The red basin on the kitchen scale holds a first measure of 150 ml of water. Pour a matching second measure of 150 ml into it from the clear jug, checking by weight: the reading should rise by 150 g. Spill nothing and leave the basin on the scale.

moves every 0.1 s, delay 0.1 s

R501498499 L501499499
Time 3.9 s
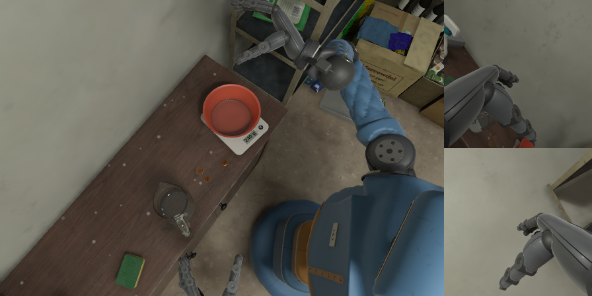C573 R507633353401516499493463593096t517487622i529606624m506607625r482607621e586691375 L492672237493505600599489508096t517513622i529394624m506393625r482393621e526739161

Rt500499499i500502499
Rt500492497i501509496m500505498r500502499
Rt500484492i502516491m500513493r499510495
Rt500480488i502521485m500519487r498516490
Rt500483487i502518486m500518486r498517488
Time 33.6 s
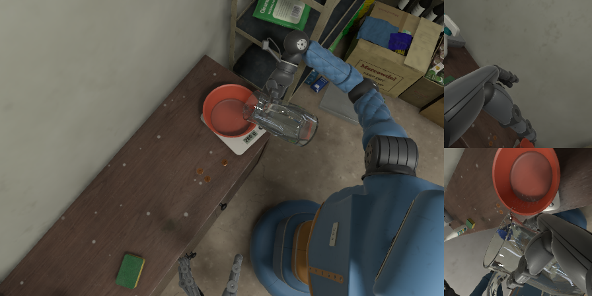C573 R531714342473495404480598501096t506492621i529608623m506605624r481615617e616726364 L492672237493505600599489508096t517513622i529394624m506393625r482393621e526739161

hold
R502497498500500498500
R502498498501500500500
R503499498502500501500
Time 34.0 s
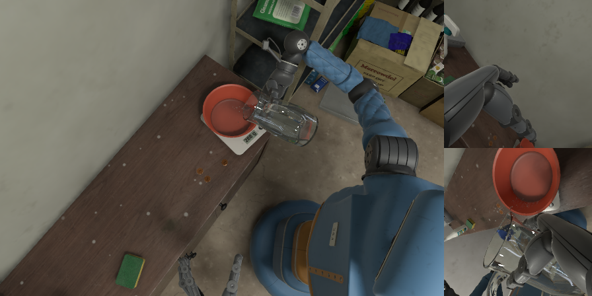C573 R531714342473496404479598501096t506492621i529608623m506605624r481615617e616726364 L492672237493505600599489508096t517513622i529394624m506393625r482393621e526739161

R504500497502500502500
R504501497502500503500
R503501497503499503500
R503501497503499503500
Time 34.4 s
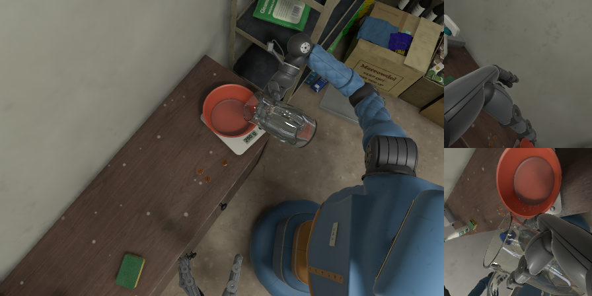C573 R532715341474498404471595506096t506491621i529608623m506605624r481615617e618729361 L492672237493505600599489508096t517513622i529394624m506393625r482393621e526739161

R503501497502500502500
hold
hold
Rt512538504r501488504
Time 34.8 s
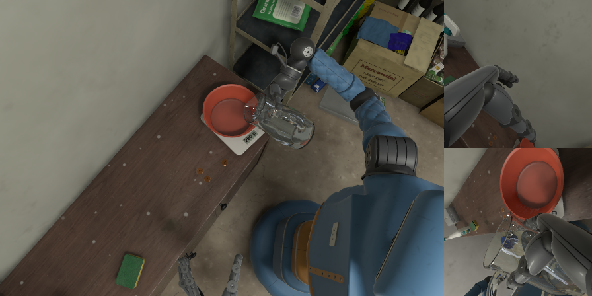C573 R533717341474499403464593509096t506491621i529608623m506605624r481615617e619732359 L492672237493505600599489508096t517513622i529394624m506393625r482393621e526739161

hold
R502496499500500497500
hold
hold
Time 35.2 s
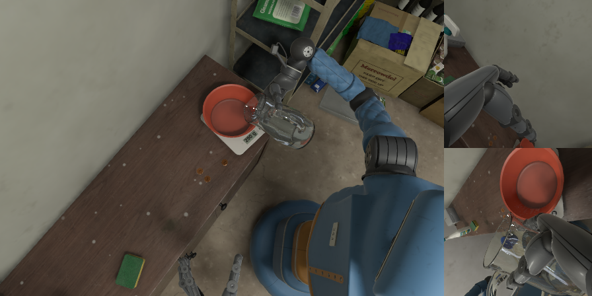C573 R533717341474500403463593510096t506491621i529608623m506605624r481615617e619732359 L492672237493505600599489508096t517513622i529394624m506393625r482393621e526739161

hold
hold
hold
hold
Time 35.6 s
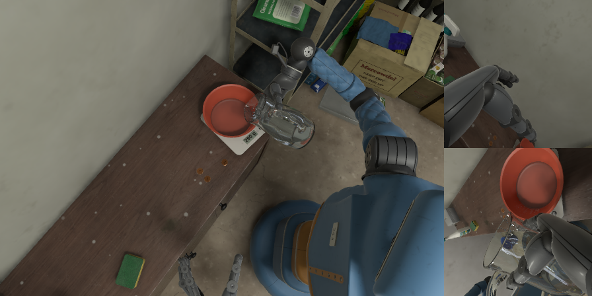C573 R533717341474500403463593510096t506491621i529608623m506605624r481615617e619732359 L492672237493505600599489508096t517513622i529394624m506393625r482393621e526739161

R501495499499500495500
R500495499498500494500
R500495499498501493500
R500496500498501493500
